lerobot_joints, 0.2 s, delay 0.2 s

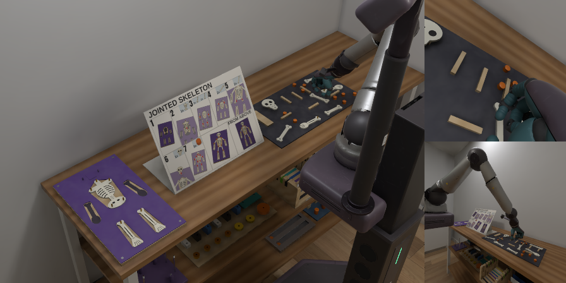R joints 68 58 27 90 7 14 -54, 481 -362 58, -8 5 -100, 98 -15 -9, 11, tips 18 29 106, 18 65 107, 7 43 74, -10 40 66, -22 39 60. Torso joints 736. Base. Camera -555 1116 1364, 56 -49 -66, -66 -75 0
{"j1.pos": 68.0, "j2.pos": 57.9, "j3.pos": 27.3, "j4.pos": 89.8, "j5.pos": 6.9, "j6.pos": 14.2, "j7.pos": -53.8, "grip.pos": 11, "thumb_x.pos": 17.7, "thumb_y.pos": 28.6, "thumb_z.pos": 106.1, "index_x.pos": 17.9, "index_y.pos": 64.9, "index_z.pos": 107.4, "middle_x.pos": 6.6, "middle_y.pos": 43.4, "middle_z.pos": 74.4, "ring_x.pos": -10.0, "ring_y.pos": 40.2, "ring_z.pos": 66.0, "little_x.pos": -21.5, "little_y.pos": 39.3, "little_z.pos": 59.7, "t1.pos": 736.1, "forward.pos": 0.0, "left.pos": 0.0, "turn_left.pos": 0.0}

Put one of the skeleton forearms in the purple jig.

{"j1.pos": 64.9, "j2.pos": 65.5, "j3.pos": 20.6, "j4.pos": 69.7, "j5.pos": 7.3, "j6.pos": 22.5, "j7.pos": -49.1, "grip.pos": 11, "thumb_x.pos": 17.8, "thumb_y.pos": 29.3, "thumb_z.pos": 106.1, "index_x.pos": 17.9, "index_y.pos": 64.1, "index_z.pos": 107.5, "middle_x.pos": 6.6, "middle_y.pos": 43.4, "middle_z.pos": 74.6, "ring_x.pos": -10.0, "ring_y.pos": 40.2, "ring_z.pos": 66.1, "little_x.pos": -21.3, "little_y.pos": 39.3, "little_z.pos": 59.8, "t1.pos": 736.1, "forward.pos": 0.0, "left.pos": 0.0, "turn_left.pos": 0.0}
